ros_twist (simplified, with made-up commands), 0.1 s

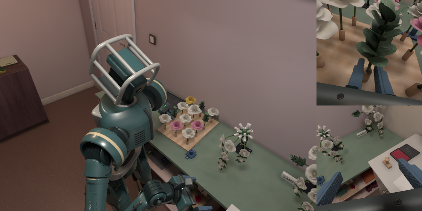R 439 -176 412, 63 59 -51, 68 -73 0, 110. L 80 574 62, 88 -19 -43, -21 -98 0, 20. Base. Camera 451 -627 1147, -31 73 -61, 92 40 2

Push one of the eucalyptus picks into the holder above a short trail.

right_twist: {linear: {x: 0.000, y: 0.000, z: 0.000}, angular: {x: 0.00, y: 0.00, z: 0.00}}
right_gripper: {position: 0.110}
left_twist: {linear: {x: 0.000, y: 0.000, z: 0.000}, angular: {x: 0.00, y: 0.00, z: 0.00}}
left_gripper: {position: 0.000}
cmd_vel: {linear: {x: 0.000, y: 0.000}, angular: {z: 0.00}}
